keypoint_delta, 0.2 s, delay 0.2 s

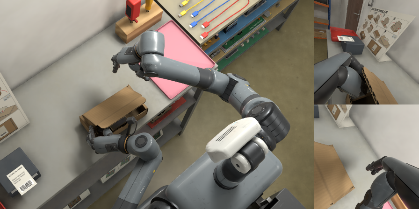R 59 1355 690, 24 97 -10, -87 26 42, 96, tips 17 -13 122, 29 106 123, 6 107 125, -13 40 66. L -59 1450 512, -39 60 70, 86 -5 51, 0, tips 16 -36 123, 24 -51 125, 6 -52 124, -14 -42 56. Camera 1544, 10 92 39, 99 -11 0

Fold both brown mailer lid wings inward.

R454508495535478541524503482t500500500i500499500m500499500r500500500 L500500500500501500500501500t502489496i499508497m500506497r500500500
